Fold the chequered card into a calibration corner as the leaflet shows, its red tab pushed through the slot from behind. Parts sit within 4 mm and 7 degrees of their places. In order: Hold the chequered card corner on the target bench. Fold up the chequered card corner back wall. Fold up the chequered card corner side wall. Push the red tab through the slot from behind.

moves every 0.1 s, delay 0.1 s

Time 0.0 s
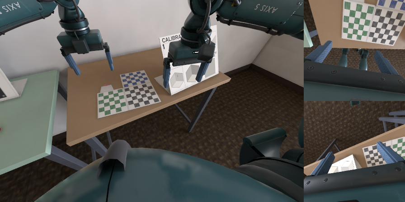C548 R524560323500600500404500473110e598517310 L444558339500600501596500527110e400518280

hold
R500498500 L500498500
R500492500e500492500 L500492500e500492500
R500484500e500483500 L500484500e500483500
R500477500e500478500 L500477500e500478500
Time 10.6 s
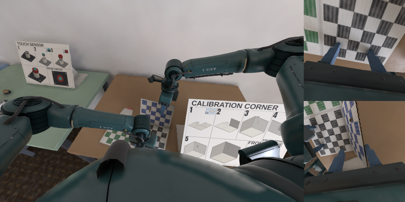C548 R510608329494600498528504596051e586533321 L489639297499600500596501473070e419560289

R497500490502500495500
R499500496
hold
hold
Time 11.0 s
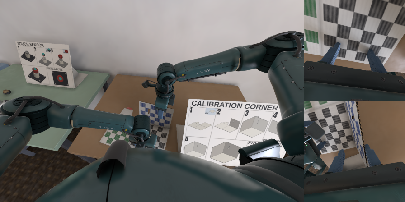C548 R509608325500600501527500596051e583533322 L489639297499600500596501473070e419560289

hold
R501501499500500500460
R503501498500500500460
R503501499499500500460
R501501500499500500460
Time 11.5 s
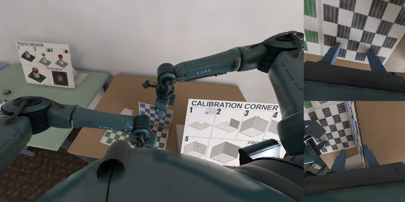C548 R510608325500600501527500596035e584533321 L489639297499600500596501473070e419560289

hold
L499505500
L498499501
R500500500 L495492502
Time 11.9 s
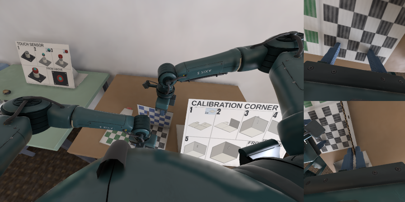C548 R510608325500600500527500596003e583533321 L489639297499600500596501473070e419559289

R500500500 L487481505499500498500
L479475509499500497500
L467481516499500495500
L457492521498500494500
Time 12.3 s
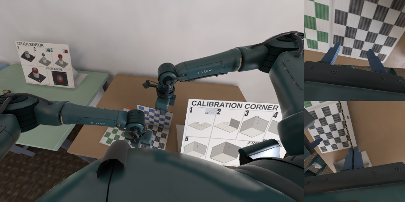C548 R510608325500600499527501596002e583533321 L482631300502600499596498473070e408553286

L452497523497500493500
R500500500 L451498523497500492500
R500497500 L452498523498500492500
R500493500 L452499523498500493500
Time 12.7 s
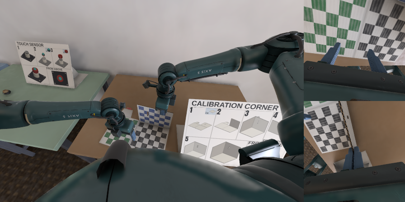C548 R510608325500600499527501596002e584532321 L462629309514599496595486473070e392551274

R500489500 L456499521498500494500
R500487500e500491499 L463499518498500494500
R500488500e500491499 L472499513499500496500
R500491501 L481500509499500497500
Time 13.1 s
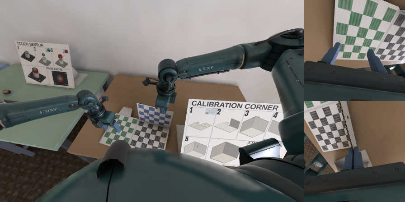C548 R510603325500600499527501596002e584529321 L445629317523597493593476474070e385551267

L491500505
hold
R500500500
hold
